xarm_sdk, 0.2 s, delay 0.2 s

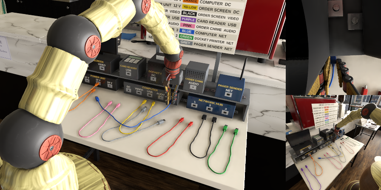R 768 192 44, 17 7 -98, 40 -92 0, 14. Base. Camera -83 -434 682, 62 60 -51, 71 -70 3
arm.set_servo_cartesian([768.0, 191.9, 43.9, 179.9, -10.7, 23.4])
arm.set_gripper_position(89)
base.move(0.0, 0.0, 0.0)

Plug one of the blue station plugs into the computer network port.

arm.set_servo_cartesian([767.9, 191.8, 45.0, 179.9, -10.6, 23.0])
arm.set_gripper_position(160)
base.move(-0.2, -0.1, 0.0)
